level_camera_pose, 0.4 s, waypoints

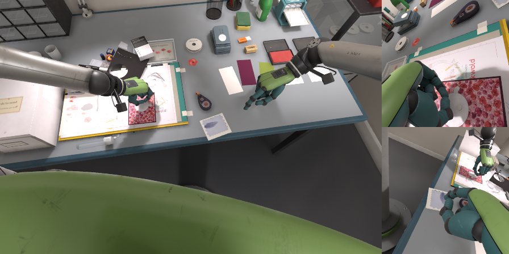R 248 587 341, -12 94 -31, -98 -15 -9, 0, tips 32 78 94, 28 109 121, 6 40 64, -10 38 59, -22 37 55. L -186 665 400, 0 100 1, -80 0 -60, 0, tips 17 -39 106, 19 -51 108, 7 -43 72, -10 -40 64, -21 -39 58. Camera 681, 0 92 40, 100 0 0
R562647335488594469402485491000t500500500i500500500m500500500r500500500l500500500 L453666350500600501420500440000t500500500i500500500m500500500r500500500l500500500

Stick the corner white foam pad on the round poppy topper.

Ri500499500l501500501 L454667350500600501416500446000t501500500i500499500l501499499
